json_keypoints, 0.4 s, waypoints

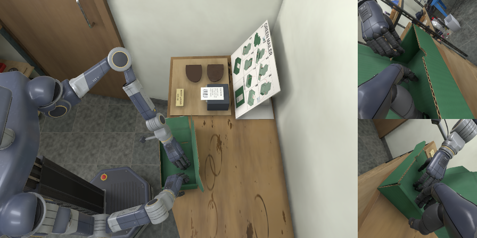R 515 -106 925, 47 -2 -88, 3 100 -1, 30, tips 14 24 125, 21 69 125, 4 69 125, -12 70 121, -27 72 109. L 520 43 876, 36 1 -93, -16 99 -5, 81, tips 10 5 123, 16 -86 126, 4 -96 125, -12 -97 122, -28 -97 106. Base. Camera 564 -340 2022, -2 46 -89, 99 -11 -8
{"right": {"points": [459.0, -103.3, 1031.4, 514.3, -130.7, 925.5, 516.0, -81.0, 925.2], "thumb": [14.3, 24.2, 124.6], "index": [20.6, 68.8, 125.1], "middle": [4.4, 69.2, 125.3], "ring": [-12.2, 70.0, 121.4], "little": [-27.2, 71.9, 108.8]}, "left": {"points": [477.3, 41.5, 988.1, 512.2, 92.4, 873.5, 528.5, -7.0, 878.7], "thumb": [9.8, 4.8, 123.2], "index": [16.4, -85.7, 126.1], "middle": [3.9, -96.4, 125.1], "ring": [-12.2, -96.8, 121.7], "little": [-27.9, -97.1, 106.0]}, "base": [0.0, 0.0, 0.000]}

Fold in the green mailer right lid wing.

{"right": {"points": [482.1, -112.1, 1064.7, 503.0, -142.0, 947.1, 508.8, -86.8, 947.2], "thumb": [15.4, 21.2, 124.6], "index": [20.6, 71.9, 125.1], "middle": [4.4, 72.3, 125.3], "ring": [-12.2, 73.1, 121.4], "little": [-27.2, 75.1, 108.8]}, "left": {"points": [479.0, 41.2, 970.8, 512.3, 94.9, 856.5, 528.6, -7.0, 860.0], "thumb": [14.9, 1.4, 124.2], "index": [20.9, -95.8, 125.7], "middle": [4.0, -95.9, 125.1], "ring": [-12.2, -96.6, 121.7], "little": [-27.5, -97.4, 105.8]}, "base": [0.0, -0.1, 0.000]}
